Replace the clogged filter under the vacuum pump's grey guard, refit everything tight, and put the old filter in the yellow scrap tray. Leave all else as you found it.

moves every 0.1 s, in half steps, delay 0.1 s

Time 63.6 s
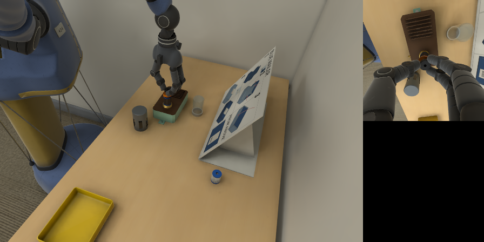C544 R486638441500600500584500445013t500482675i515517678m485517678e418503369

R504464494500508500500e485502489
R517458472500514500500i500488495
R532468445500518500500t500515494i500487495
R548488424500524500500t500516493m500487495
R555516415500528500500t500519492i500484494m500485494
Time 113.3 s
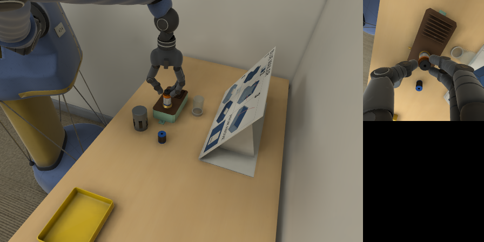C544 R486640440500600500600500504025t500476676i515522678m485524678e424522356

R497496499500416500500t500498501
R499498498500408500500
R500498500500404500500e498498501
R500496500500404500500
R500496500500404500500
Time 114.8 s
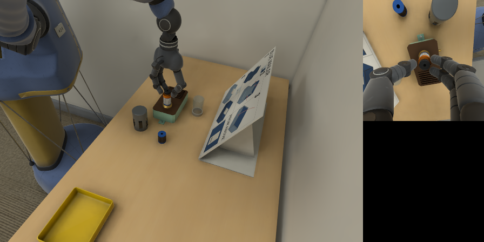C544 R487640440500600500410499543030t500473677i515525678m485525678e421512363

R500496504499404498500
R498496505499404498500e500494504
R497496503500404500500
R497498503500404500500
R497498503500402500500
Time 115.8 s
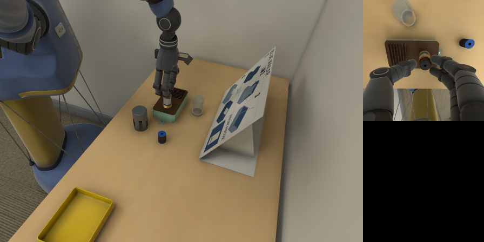C544 R487640441500600500470500405030t500473677i515525678m485525678e420505368

R496496500500406500500t500504500i500496500m500497500e496502495
R494496500500414500500t500512500i500489500m500489500e505530473
R496498501500428500500i500489500
R498498501500456500500t500502499i500499500m500499500e504514488
R497498503500488500500t500508495i500495497m500497498
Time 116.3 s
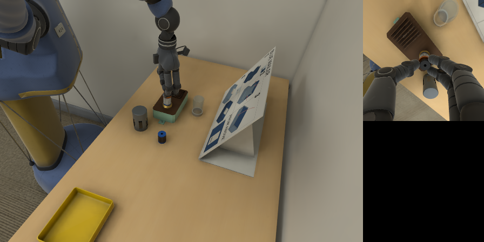C544 R486640441500600500549500413016t500480677i515519679m485519678e419506367

R499498503500526500500t500517491i500489494m500490495
R501498502500558500500t500521490i500484493m500485494e506518487
R501496502500580500500t500521490m500484493e510532477
R501496502500592500500t500522490i500483493m500482493
R501496502500596500500
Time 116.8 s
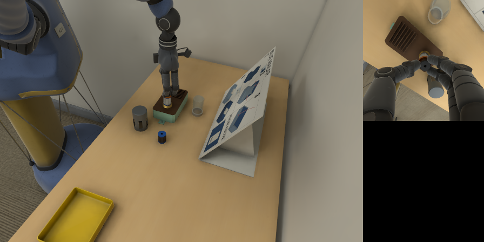C544 R487640441500600500521500402013t500482675i515518677m485519677e421510364

R499496503500596500500e504518488
R498496501500596500500
R500496500500596500500
R498496501500596500500e505520485
R498496501499596498500
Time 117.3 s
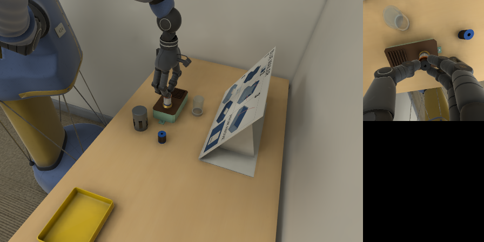C544 R487640441500600500437500422013t500483675i515518677m485519677e422513363

R497496499501596497500
R497496499502596499500e500520483
R497496499500596500500
R496496500500596500500e501518487
R496496501499596498500
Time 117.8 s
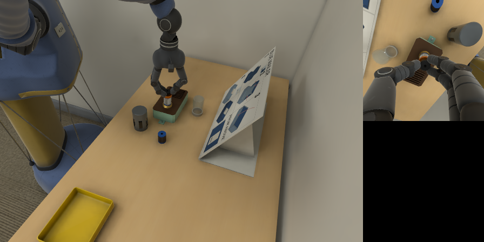C544 R488640440500600500400500510013t500482675i515517677m485519677e423517360

R496496500499596498500
R496496500500596500500e501520485
R496496501500596500500
R496496501499594498500
R497496503499586498500e499514487
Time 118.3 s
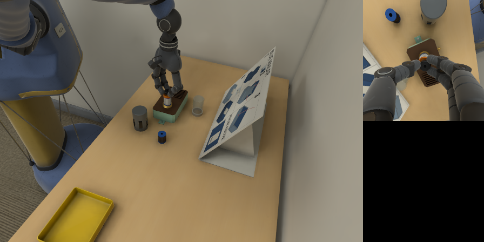C544 R487640439499600500438499578013t500482675i515516677m485519677e423519358

R500494504501568497500i500488495m500479492
R503496503499538498500
R506496504499514498500t500522490m500476491
R506496504
Ri500493497m500475490
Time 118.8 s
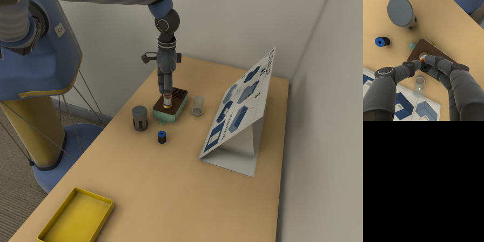C544 R486640439499600500482500598010t500483675i515511676m485521678e423521356

Rt500515494i500495498m500483494
Rt500504499i500499500m500496499
R506494504t500499500i500501500m500501500
Rt500498500i500503500m500502500
Rt500497500i500505500m500503500
Rt500495500i500509501m500504500
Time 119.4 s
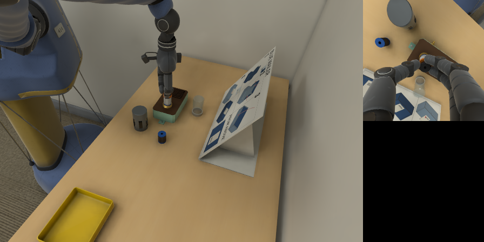C544 R486640439499600500482500598014t500481676i515511676m485524678e423521357

Rt500490500i500519502m500509500
Ri500523503
Rt500494501i500525503m500502500
Ri500509501m500498500
Ri500498500
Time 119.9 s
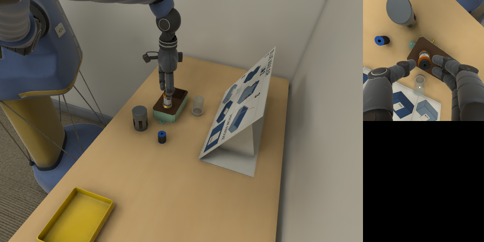C544 R487639440500600500482500598039t500471676i515532678m485532678e423521357

hold
R498492501t500492500i500503500m500507500
R499480503i500506500m500508500
R503466503500496500500t500493500
R516448502500488500500
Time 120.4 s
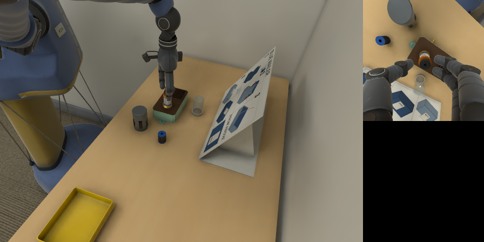C544 R487638439500600500482500598049t500464677i515535678m485535678e422520357

R538446505500480500500e505480519
R574464510500472500500e535480540
R605490511498468501500e559486554
R612514513497468499500
R599532512499470498500
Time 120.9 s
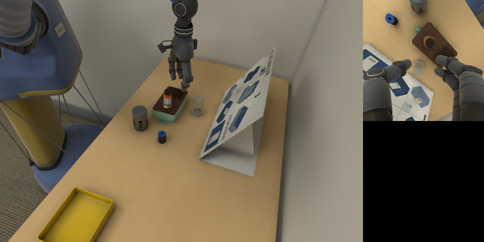C544 R502629441499600500463499593054t500461677i515537678m485538678e428514366

R564544506499476498500
R533548502500482496500
R513538501500488496500
R503522501
R497508503499498498500
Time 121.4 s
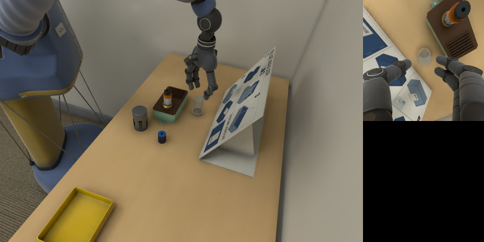C544 R518640443499600500445500583054t500461677i515537678m485538678e440516375

hold
hold
R498498501
hold
hold
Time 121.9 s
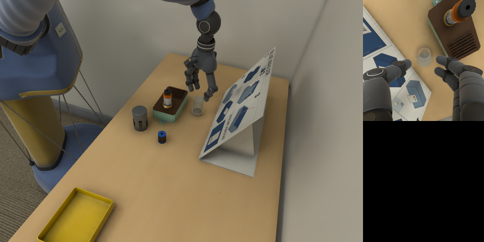C544 R518641443500600500444500583054t500461677i515537678m485538678e440517375

R498510501
R496526501
R496542501
R498546501e520534490
R498538501
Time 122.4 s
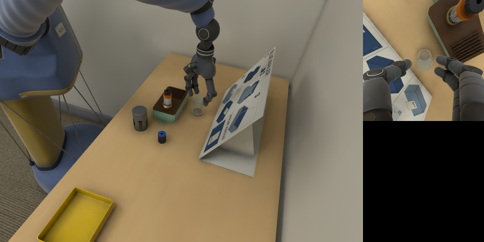C544 R518648443500600500444500583054t500461677i515537678m485538678e442519374

R496524501
R497510503
hold
hold
Rt500506500i500495500m500494500
R498498501t500512500i500489500m500488500
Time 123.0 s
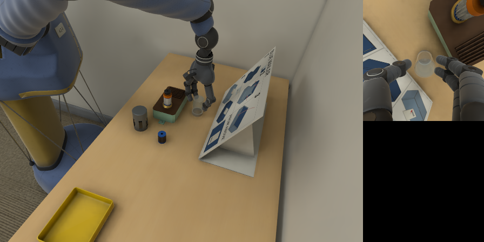C544 R518653443500600500444500583054t500461677i515537678m485538678e444523374

Rt500512500i500489500m500488500
Rt500503499i500499500m500498500
Rt500506497i500497498m500496498
Rt500513495i500492497m500491497
Rt500516495i500489497m500488496
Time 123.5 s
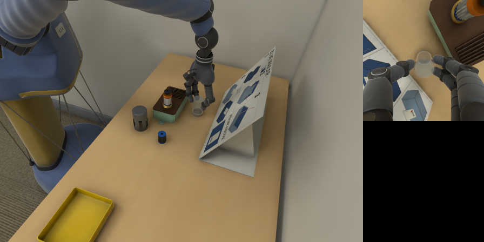C544 R518653443500600500444500583039t500469676i515531678m485530678e444523374

hold
Rt500516495i500487497m500486496
hold
hold
R498480501500488500500
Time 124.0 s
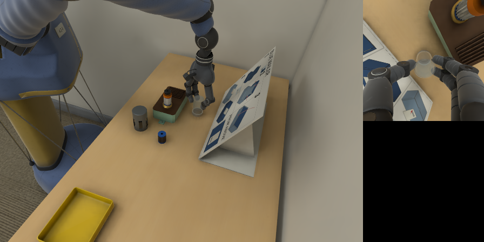C544 R518653443500600500444500583036t500471676i515529677m485530678e444523373

R499462503500472500500
R497450503500444500500
R497446503500420500500
R495444504500406500500e480462514
R493442505500402500500e478462515
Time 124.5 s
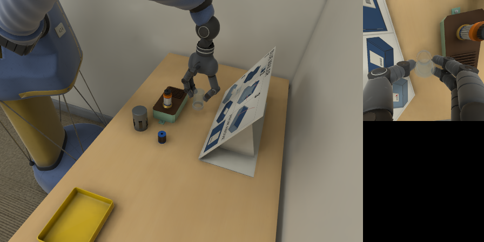C544 R518643443500600500412500548036t500471676i515529677m485529678e440516376

R490444502500402500500e474460516
R484446502500400500500e470458516
R477448502498402501500e469460514
R473448502498402501500
R468452501500402500500
